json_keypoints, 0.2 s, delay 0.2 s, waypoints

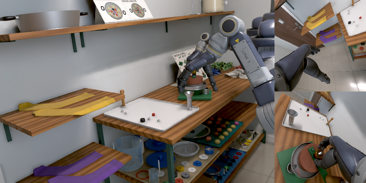R 467 -505 189, -1 1 -100, 77 63 0, 40, tips 15 19 124, 24 75 125, 6 74 126, -10 40 64, -22 39 58. L 322 350 308, 0 0 -100, -100 0 0, 96, tips 15 12 123, 21 -106 124, 4 -106 125, -13 -107 122, -28 -104 102. Base. Camera 198 1249 567, 36 -89 -27, -93 -35 -9
{"right": {"points": [467.5, -506.2, 308.8, 443.4, -524.0, 188.7, 490.1, -485.7, 188.9], "thumb": [15.0, 19.1, 124.2], "index": [23.7, 74.6, 125.4], "middle": [5.9, 74.5, 125.7], "ring": [-10.0, 40.5, 64.3], "little": [-21.6, 39.1, 58.3]}, "left": {"points": [322.4, 350.4, 427.9, 264.1, 350.3, 308.0, 380.1, 350.3, 307.7], "thumb": [15.0, 12.0, 123.1], "index": [21.1, -105.7, 124.2], "middle": [4.0, -106.2, 125.3], "ring": [-12.6, -106.9, 121.5], "little": [-28.2, -104.4, 102.2]}, "base": [0.0, 0.0, 0.000]}

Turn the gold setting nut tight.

{"right": {"points": [468.4, -505.6, 309.0, 460.4, -526.7, 188.8, 475.3, -482.7, 189.1], "thumb": [15.1, 26.1, 124.2], "index": [23.7, 66.4, 125.4], "middle": [5.9, 66.5, 124.9], "ring": [-10.4, 40.5, 65.5], "little": [-21.5, 39.1, 59.1]}, "left": {"points": [322.4, 350.8, 427.9, 264.1, 350.5, 308.0, 380.1, 350.5, 307.7]}, "base": [-0.3, -0.4, 0.000]}
